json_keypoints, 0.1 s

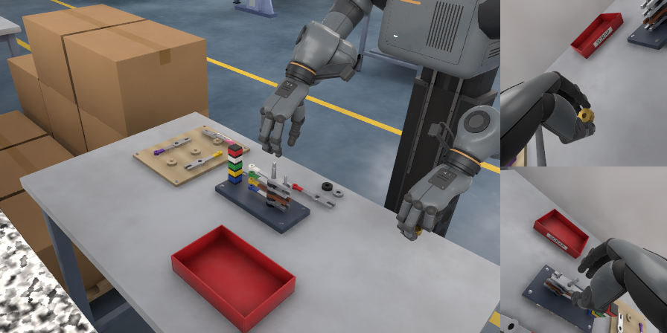R 582 3 168, -1 0 -100, 99 13 -1, 35, tips 17 21 123, 26 72 124, 6 73 125, -13 40 66. L 476 279 76, 1 0 -100, -100 4 -1, 21, tips 17 -27 123, 25 -65 125, 6 -64 125, -14 -42 56. Base. Camera 1122 575 619, -52 -66 -55, -79 61 2
{"right": {"points": [583.6, 3.3, 287.6, 554.9, -0.6, 167.9, 609.6, 6.8, 167.3], "thumb": [16.7, 21.1, 123.0], "index": [25.9, 72.4, 124.4], "middle": [5.6, 73.0, 124.5], "ring": [-13.1, 40.3, 66.5]}, "left": {"points": [474.8, 279.7, 195.8, 455.2, 280.1, 75.6, 496.4, 278.4, 76.0], "thumb": [16.8, -26.7, 123.3], "index": [25.1, -65.0, 125.0], "middle": [5.6, -64.0, 124.7], "ring": [-13.5, -42.4, 56.2]}, "base": [0.0, 0.0, 0.000]}

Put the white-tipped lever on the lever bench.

{"right": {"points": [601.6, 1.5, 266.8, 573.8, -2.2, 146.9, 628.6, 5.1, 146.7], "thumb": [16.8, 21.0, 123.0], "index": [26.3, 72.4, 124.4], "middle": [5.6, 73.1, 124.5], "ring": [-13.2, 40.3, 66.6]}, "left": {"points": [474.7, 279.8, 196.0, 462.5, 279.8, 75.9, 488.8, 278.7, 76.1], "thumb": [18.4, -42.8, 119.3], "index": [24.2, -55.5, 121.7], "middle": [5.6, -57.3, 122.2], "ring": [-13.4, -42.1, 56.5]}, "base": [0.1, 0.0, 0.000]}
